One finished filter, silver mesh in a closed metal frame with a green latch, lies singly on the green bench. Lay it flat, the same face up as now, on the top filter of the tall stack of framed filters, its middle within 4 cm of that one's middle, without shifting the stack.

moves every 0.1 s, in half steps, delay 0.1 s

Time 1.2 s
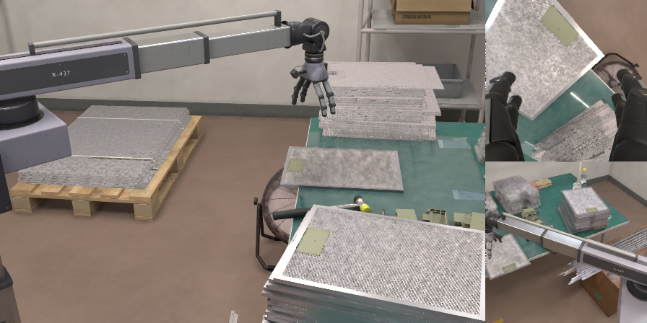C525 R552669713500600500442500581126t518426647i518574647m482574647r482426647e529607702

hold
R499500498t500506500i500494500m500494500r500506500
R498500496499500498500t500512500i500489500m500489500r500511500
R498500488494500492500t500511500i500489500m500489500r500511500
R497498477486498487500t500509499i500490499m500490499r500510499
R493496465482496483500t500506500i500489500m500489500r500511500
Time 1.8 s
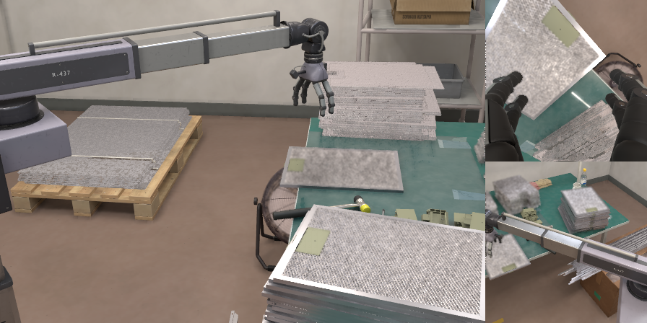C525 R552669711502600498442503581110t518437647i518563647m482563647r482437647e528607701

R492492459479496477500t500505500i500489500m500489500r500511500
R489486454477496474500t500505500i500488500m500488500r500512500
R489482454477494474500t500507500i500489500m500489500r500511500
R490476456476494472500t500508500i500489500m500489500r500511500
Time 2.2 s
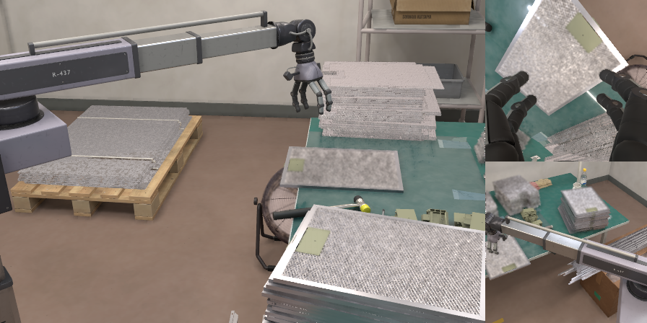C525 R550667703518597484442524578089t518445647i518550647m482550647r482450647e517607701

R489472458476492472500t500508500i500488500m500488500r500512500
R485468460476492472500t500509500i500489500m500489500r500511500
R486464462477492474500t500509500i500495500m500495500r500505500
R483460464477490474500t500509500i500497500m500497500r500503500
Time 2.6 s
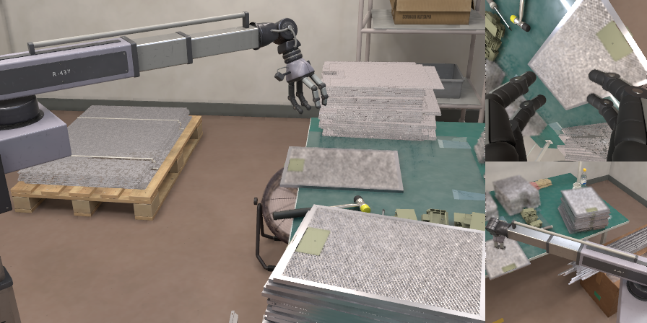C525 R548661693537588469445547568065t518455647i518536647m482536647r482464647e504607700

R481458469479488473500t500501500i500497500m500497500r500503500
R479454473479488473500t500509498i500483496m500483496r500517496
R477450474479488473500t500503500i500499500m500499500r500501500
R476450477479486473500t500504500
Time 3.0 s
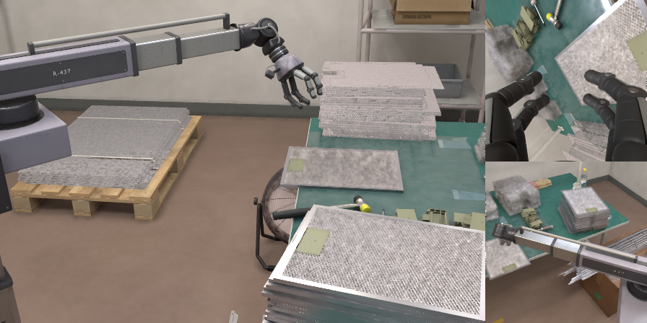C525 R545652686556573460451568555049t518463646i518529646m482529646r482471646e489607698

R472448481480486475500
R467446486480484475500
R465444489480482475500
R460442492480482475500
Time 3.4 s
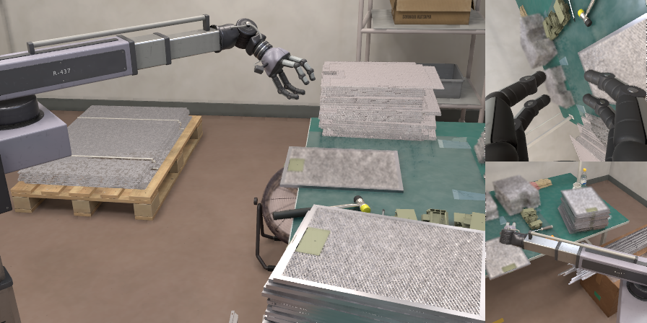C525 R540640682572554457460583538049t518467646i518532647m482532647r482468647e474607694

R454442495480480475500
R450446500481480476500
R445446503483478477500
R438448506483476477500
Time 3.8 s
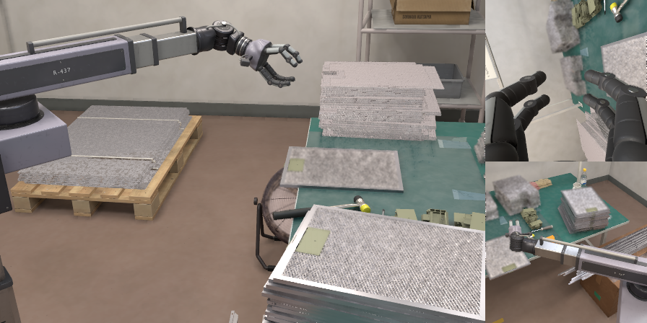C525 R531628681586534462472594520049t518467646i518532647m482532647r482468647e457607690

R430452508484474479500
R431460510487476484500
R435470510491478487500
R452482508495484491500
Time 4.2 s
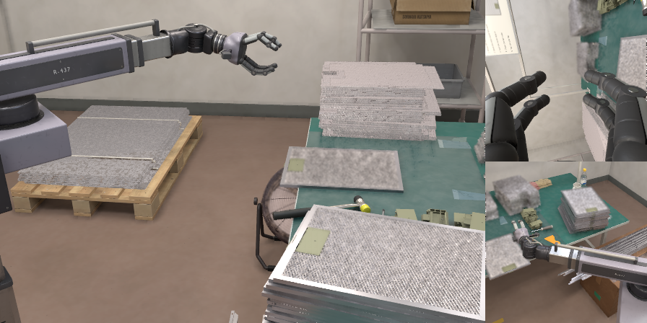C525 R517618683595518476483598506049t518467646i518532647m482532647r482468647e438607683

R471490504498490496500
R490496503499496498500
R498500501500498500500
R500500500
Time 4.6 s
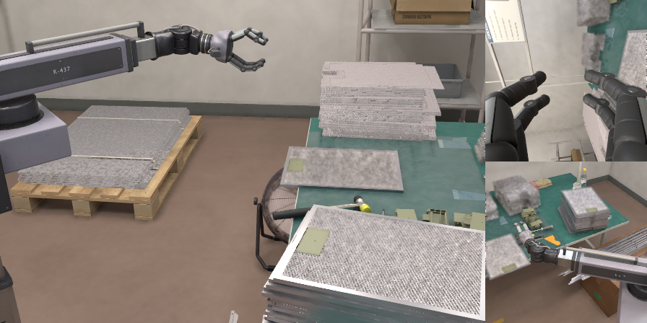C525 R510615685598513483487599502049t518467646i518532647m482532647r482468647e430607679

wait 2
R500502500
R500506500e500506500
R500514500e500514500
R500520500e500522500
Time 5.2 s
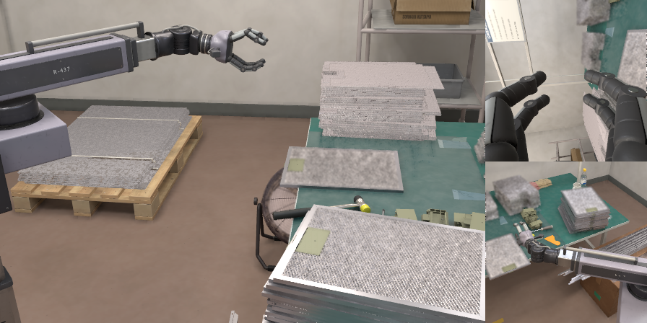C525 R510616685598514484487599502049t518467646i518532647m482532647r482468647e430607679

R500528500e500528500
R500534500e500534500
R500540500e500540500
R500544500e500542500
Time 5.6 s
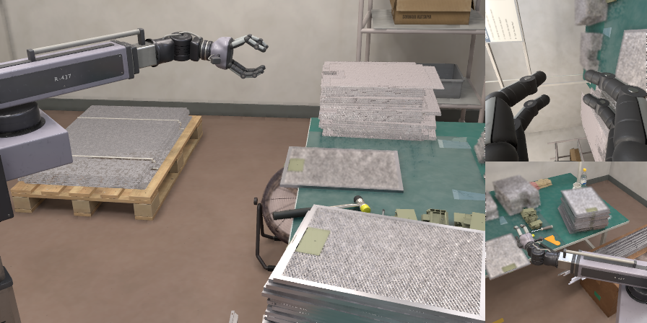C525 R510621684598513484487599502049t518467646i518532647m482532647r482468647e430613679

R500552500e500546500
R500558500e501546502
R500554500e501546502
R500552500e500546500
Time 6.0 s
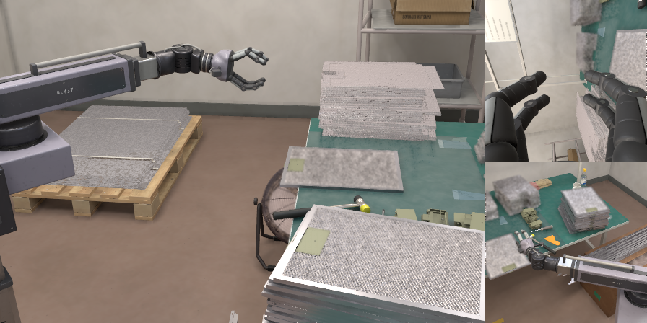C525 R510632685598515484486599502049t518467646i518532647m482532647r482468647e430623679

R500552500e500546500
R500552500e500546500
R500550500e500544500
R500548500e500544500
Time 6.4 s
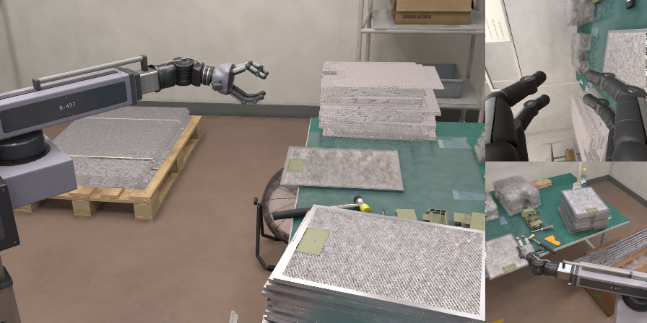C525 R510642685598515484485599503049t518467646i518532647m482532647r482468647e430633679

R500548500e500544500
R500550500e500544500
R500550500e500546500
R500550500e500544500
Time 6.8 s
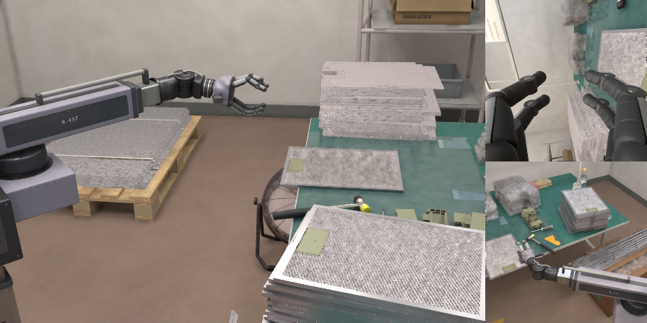C525 R510652684598515484485599502049t518467646i518532647m482532647r482468647e430643679

R500552500e500546500
R500552500e500546500
R500548500e500544500
R500548500e500544500
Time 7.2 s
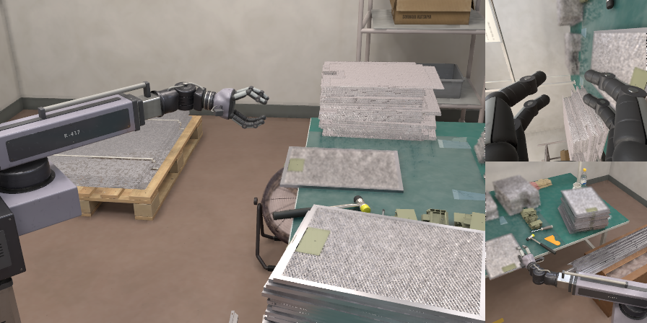C525 R510662684598515484485599503049t518467646i518532647m482532647r482468647e430653679

R500550500e500544500
R500552500e501544502
R500552500e501544502
R500550500e501544502
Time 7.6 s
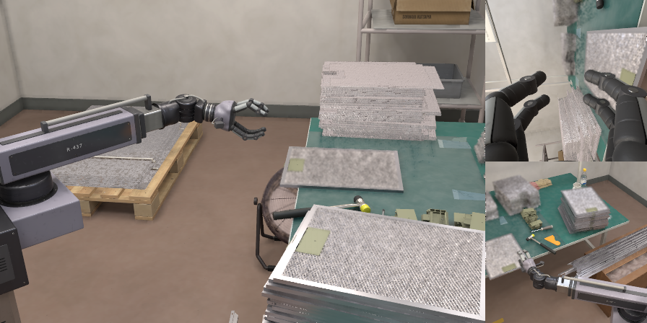C525 R510672684598515484485599503049t518467646i518532647m482532647r482468647e430663679

R500550500e500546500
R500550500e500544500
R500550500e500544500
R500550500e500546500
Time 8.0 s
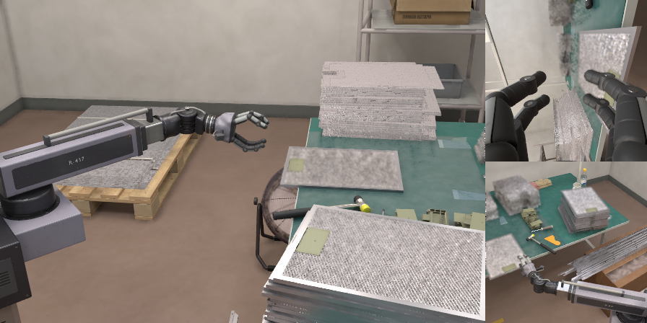C525 R510682684598515484485599503049t518467646i518532647m482532647r482468647e430673679

R501550502e500546500
R500550500e501544502
R500550500e500544500
R500550500e500546500
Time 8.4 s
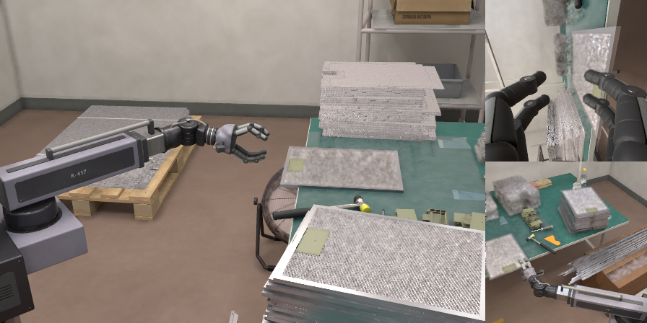C525 R510692685598515484485599502049t518467646i518532647m482532647r482468647e430683679

R500550500e500546500
R500550500e500544500
R500550500e500544500
R500550500e500546500
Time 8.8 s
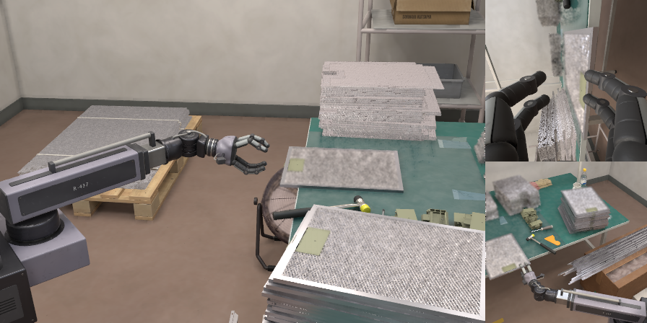C525 R510702685598515484485599502049t518467646i518532647m482532647r482468647e430693679

R500546500e500544500
R500540500e498544501
R500534500e498540501
R500524500e500528500
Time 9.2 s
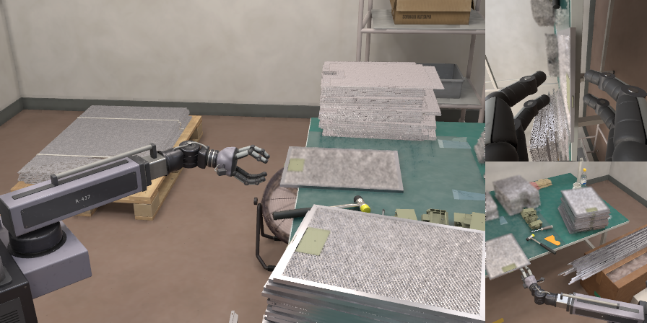C525 R510711685598514484486599502049t518467646i518532647m482532647r482468647e430703679

R500516500e500518500
R500510500e500510500
hold
hold
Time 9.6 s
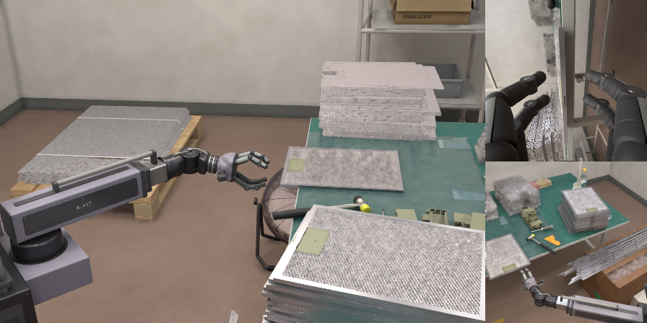C525 R510715685598513484487599502049t518467646i518532647m482532647r482468647e430707679

R504500500t500501500i500498500m500498500r500502500
R512500498t500505500i500495500m500495500r500505500
R529500496i500495500m500495500r500505500
R545502494t500505500i500495500m500495500r500506500
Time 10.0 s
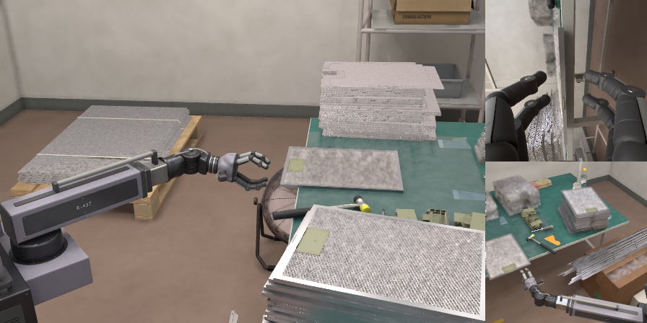C525 R511715684598513484487599502045t518469646i518530647m482530647r482470647e431707679

R557502492t500505500i500495500m500495500r500506500
R557500492t500505500i500495500m500495500r500505500
R548500492t500505500i500495500m500495500r500506500
R536500494t500504500i500495500m500495500r500505500
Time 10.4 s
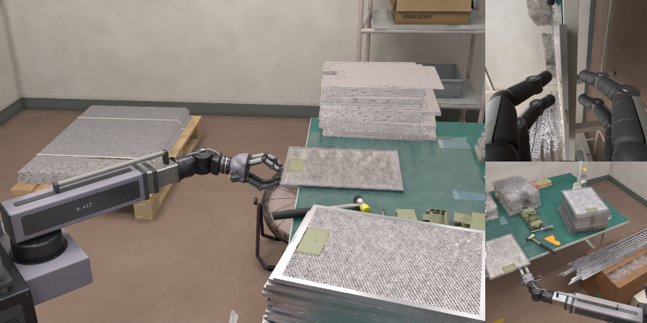C525 R521715683598514484487599502032t518476646i518524647m482524647r482477647e441707678

R522500495t500504500i500495500m500495500r500506500
R510500497t500504500i500495500m500495500r500506500
Rt500504500i500494500m500494500r500506500
R500500500t500504500i500494500m500494500r500506500
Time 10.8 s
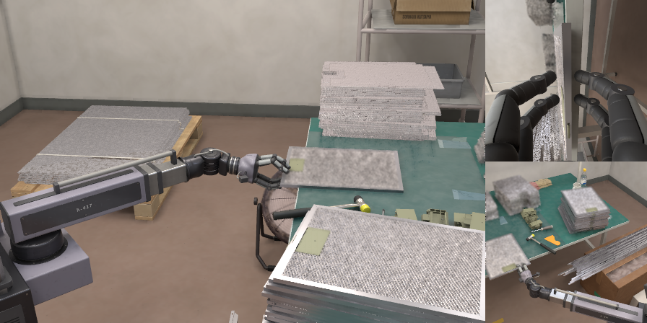C525 R527715682598514484487599502020t518482646i518517647m482517647r482484647e446707678

Rt500504501i500494500m500494500r500506500
Rt500504501i500494500m500494500r500506500
Rt500505500i500494500m500494500r500506500
Rt500506499i500499499m500499499r500501499
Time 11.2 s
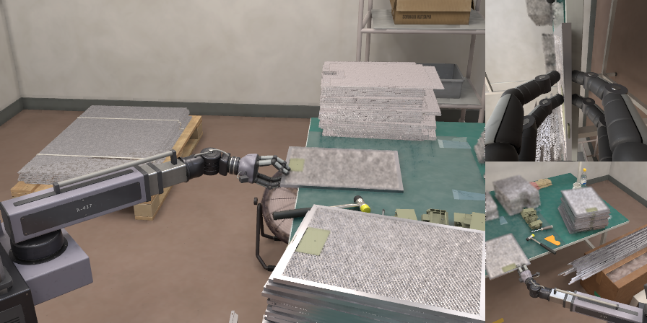C525 R527715682598514484487599502010t518486647i518512647m482512647r482489647e446707678

Rt500506500
Rt500506498i500488495m500488495r500513495
Rt500517490i500470484m500470484r500530484
Rt500527482i500457471m500457471r500542471
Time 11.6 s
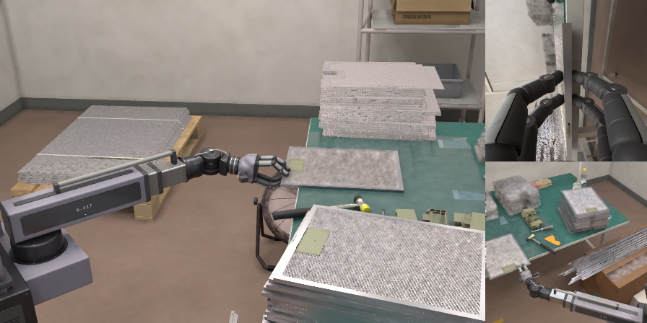C525 R527715682598514484487599502005t518491647i518511647m482511647r482491647e446707678

Rt500530479i500454465m500454465r500545465
R500496500t500529480i500455466m500455466r500544466
R500490500t500529481e500490500
R500480500e500480500
R500472500e500470500
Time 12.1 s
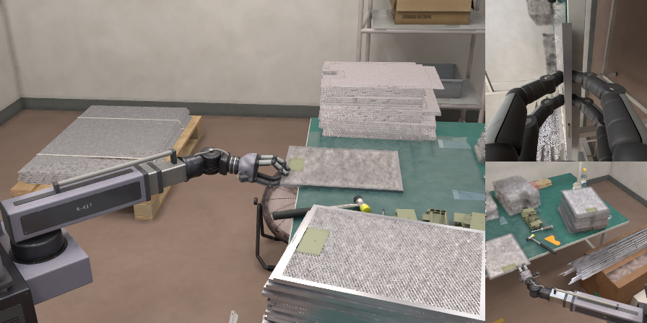C525 R527714682598513484487599502002t518492645i518510647m482510647r482492647e446706678

R500464500e500464500
R500454500e500458500
R500448500e500456500
R500440500e498454501
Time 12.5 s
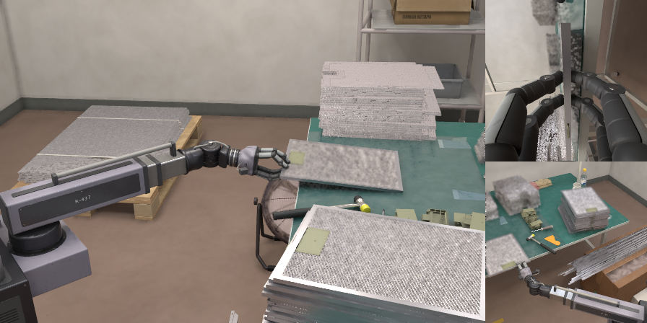C525 R527707682598513484487599502002t518492646i518510646m482510646r482492647e446699678

R500442500e498454501
R500444500t500530480i500456468m500456468e500454500
R500448500e500456500
R500446500e500456500
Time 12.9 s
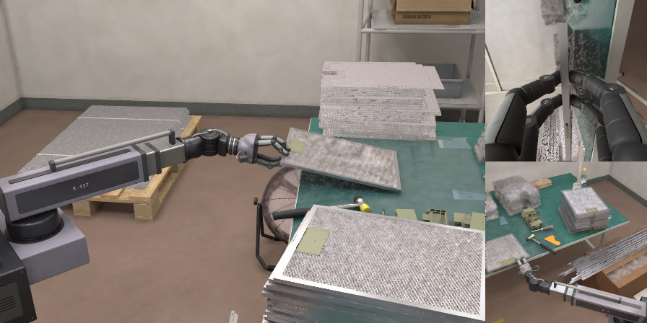C525 R527696682598512484488599502002t518491646i518509646m482509646r482491647e446689678

R500446500i500458469r500545464e500454500
R500446500501500502500e500456500
R500446500t500532479i500459471m500458469r500546464e499454498
R498446501e497456499
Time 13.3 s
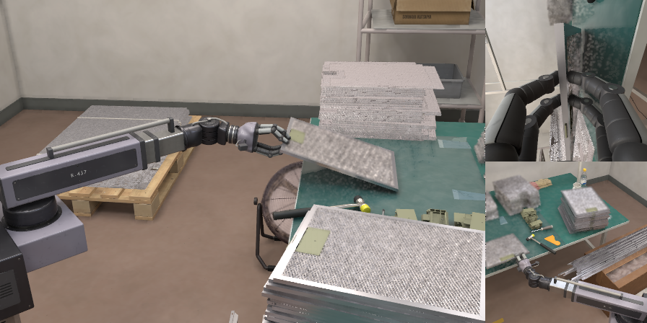C525 R527686682598512484488599502002t518490647i518508645m482508646r482491647e446679678

R498446501e497456499
R500446500t500533478i500460472m500459471r500547463e499456498
R499446498e499456498
R500446500e499454498
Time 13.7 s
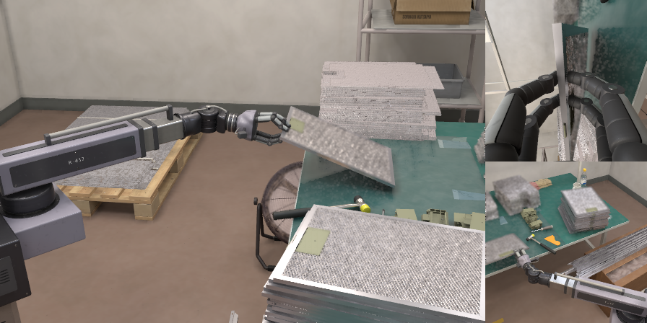C525 R527676682598512484488599502002t518489647i518507645m482508645r482490648e446669678

R500446500e500456500
R500446500i500461473r500547462e500456500
R500448500e499456498
R500444500e499454498
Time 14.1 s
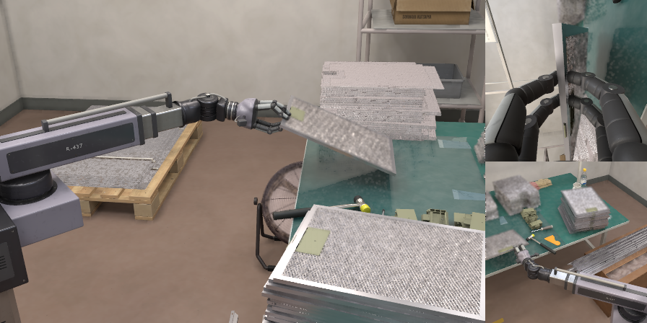C525 R527667682598513484487599502002t518489647i518507645m482508645r482490648e446659678

R500444500502500499500e499454498
R499446498e499456498
R500444500e499454498
R500446500e500456500
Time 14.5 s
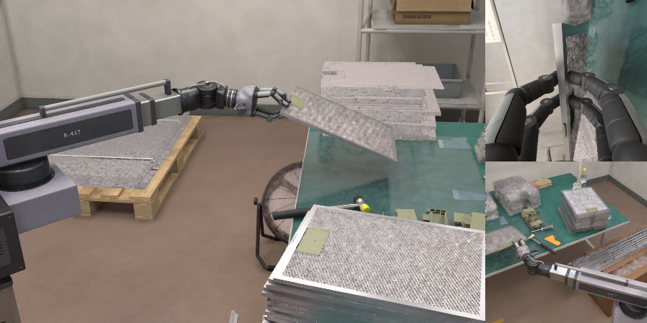C525 R527656682598513484488599502002t518489647i518507645m482508645r482490648e446649678

R498448501t500533477i500461474m500460472r500547461e500456500
R500450500e500456500
R500452500e500454500
R500458500e500456500
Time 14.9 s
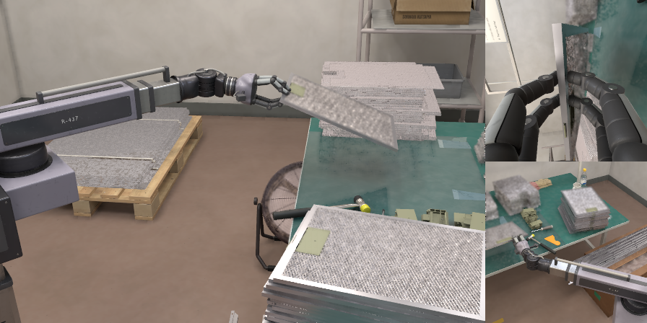C525 R527647682598513484487599502002t518489647i518507645m482508645r482490648e446639678

R500468500e500466500
R500478500i500462475m500460473e500480500
Re499490498
hold
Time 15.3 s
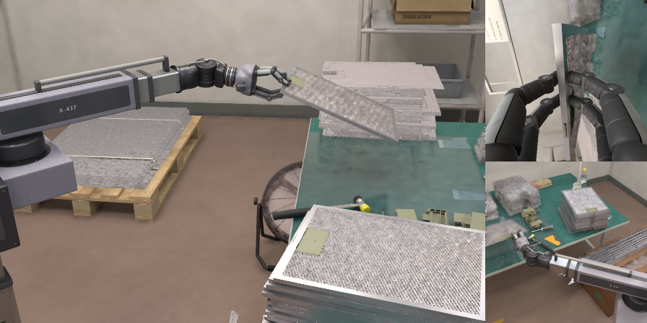C525 R527640682598514484486599502002t518489647i518507645m482508645r482490648e446632678

Rt500534476r500547460
hold
hold
R503494496
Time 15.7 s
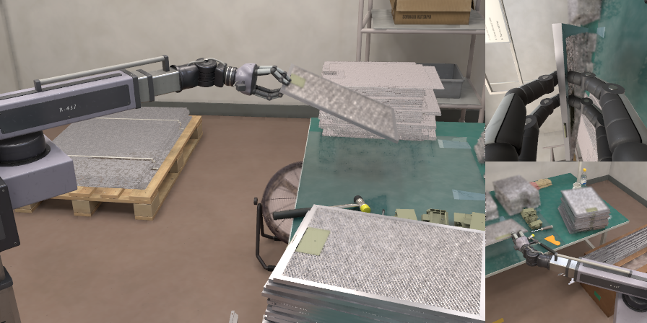C525 R527640682598514484487599502002t518489647i518507645m482508645r482490648e446632678

R504492491
R506492477500500496500i500462476m500460474
R507490462
R508488439499502494500
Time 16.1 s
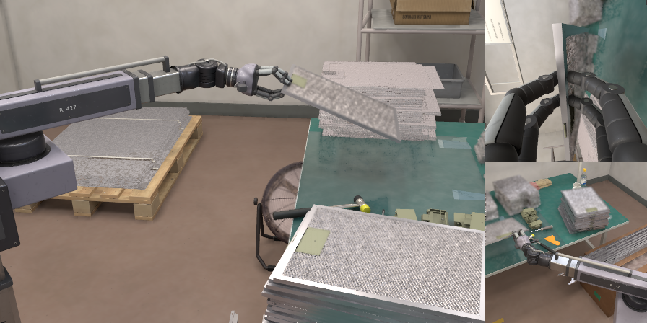C525 R528640679598513484487599502002t518489647i518507645m482508645r482490648e447632676

R509486420
R509486407501504493500
R510484399501504493500
R508484393500504491500t500534475i500463477r500548459
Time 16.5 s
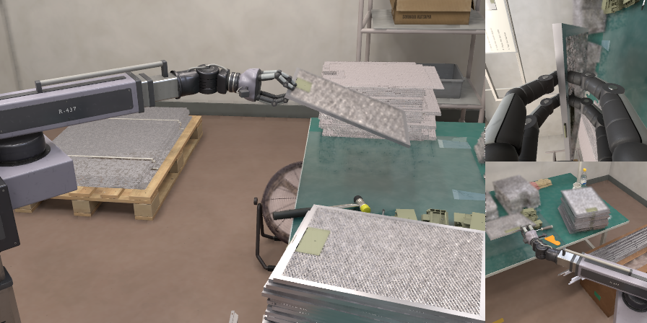C525 R530638661598510482490600502002t518489647i518507645m482508646r482490648e447632663

R506484392
R504484393498502492500
R501484393498504492500
R500484394501504493500
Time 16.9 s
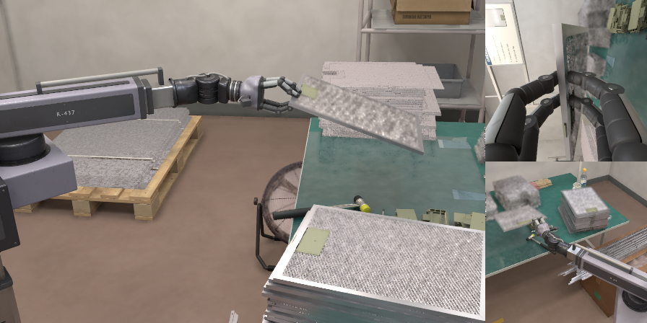C525 R532635638598506481494600501002t518489647i518508645m482508646r482491648e447632645

R498484394501504493500
R496484391499504494500
R496486391499504494500
R494488392499504494500
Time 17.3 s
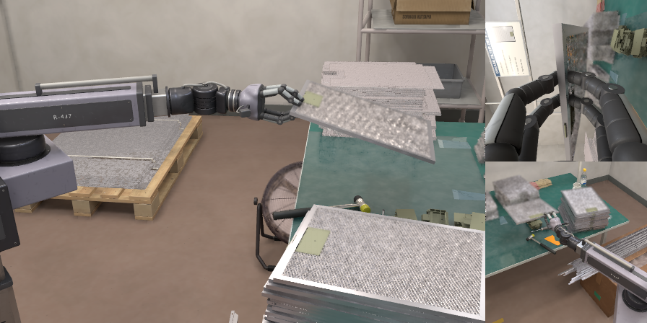C525 R531633615598502478498600500002t518489647i518508645m482508646r482491648e446632627

R491488391499504494500t501535475i500463478m500461475r500548458
R490490392500504496500
R491492394501506497500
R489494395
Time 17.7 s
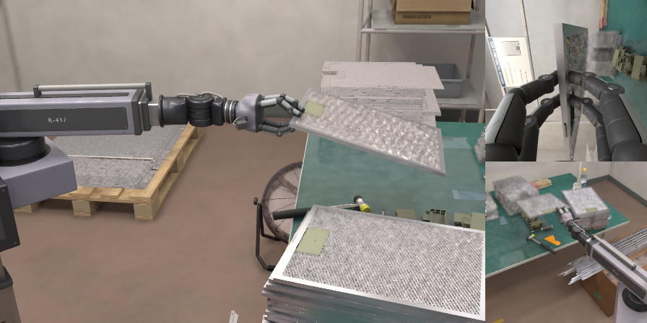C525 R529632593597500476500600500002t519490647i518508645m482508646r482491648e445632610

R487494391501504497500
R486496394501504497500
R486496394
R484496395501504497500
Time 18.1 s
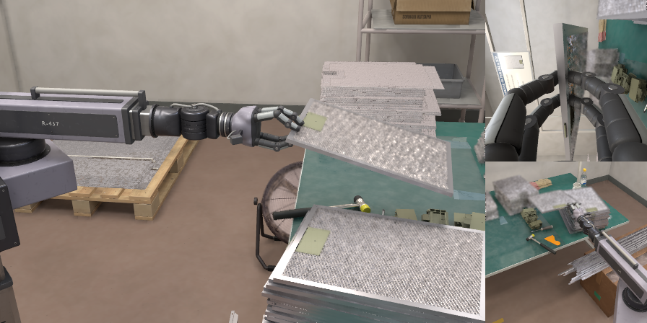C525 R527632570597500474500600500002t519490647i518508645m482508646r482491648e443632593

R482498394501506497500
R481498401t500535474i500464479r500548457
R481498401500504496500
R477496394
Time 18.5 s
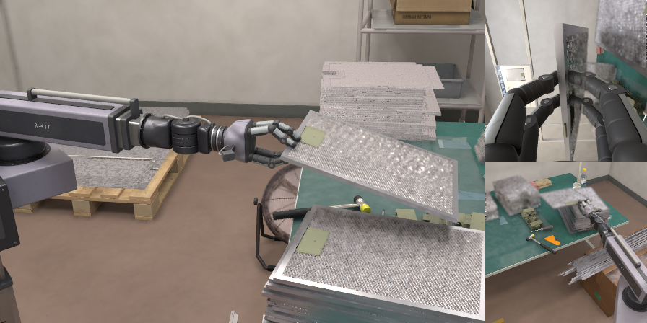C525 R523632547596500471500600500002t519490646i518508645m482508646r482491648e441631576

R477496394499504498500
R474496393499506498500
R474496396
R473494403501504497500
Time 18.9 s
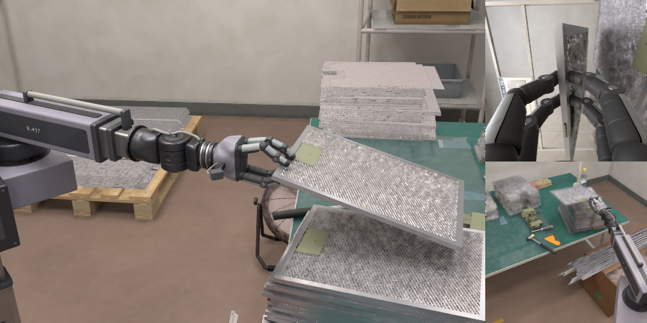C525 R517632525595500469500600500002t519490646i518508645m482509646r482491648e438632559

R473494408
R476496422
R480496438501502497500
R484494454501504497500
